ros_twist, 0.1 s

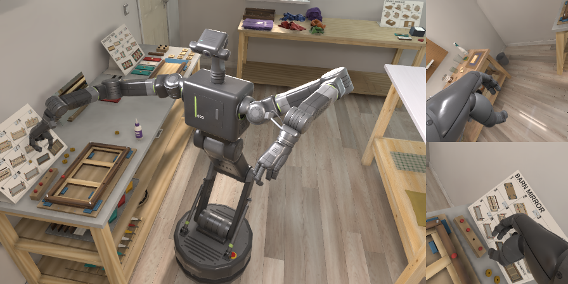R 529 -596 197, -1 -1 -100, 76 -64 0, 26, tips 15 26 124, 24 67 126, 6 67 125, -10 40 66, -21 39 60. L 332 394 362, 0 0 -100, -95 30 0, 46, tips 15 -16 124, 24 -77 125, 6 -77 125, -10 -40 66, -22 -39 60. Base. Camera 1093 636 1119, -68 -40 -62, -52 85 1

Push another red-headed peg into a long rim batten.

right_twist: {linear: {x: -0.004, y: -0.082, z: -0.162}, angular: {x: 0.00, y: 0.00, z: 0.00}}
right_gripper: {position: 0.027}
right_thumb: {thumb_x: 0.000, thumb_y: 0.000, thumb_z: 0.000}
right_index: {index_x: 0.000, index_y: 0.000, index_z: 0.000}
right_middle: {middle_x: 0.000, middle_y: 0.000, middle_z: 0.000}
right_ring: {ring_x: 0.000, ring_y: 0.000, ring_z: 0.000}
right_little: {little_x: 0.000, little_y: 0.000, little_z: 0.000}
left_twist: {linear: {x: 0.000, y: 0.000, z: 0.000}, angular: {x: 0.00, y: 0.00, z: 0.00}}
left_gripper: {position: 0.046}
left_thumb: {thumb_x: 0.000, thumb_y: 0.000, thumb_z: 0.000}
left_index: {index_x: 0.000, index_y: 0.000, index_z: 0.000}
left_middle: {middle_x: 0.000, middle_y: 0.000, middle_z: 0.000}
left_ring: {ring_x: 0.000, ring_y: 0.000, ring_z: 0.000}
left_little: {little_x: 0.000, little_y: 0.000, little_z: 0.000}
cmd_vel: {linear: {x: 0.000, y: 0.000}, angular: {z: 0.00}}
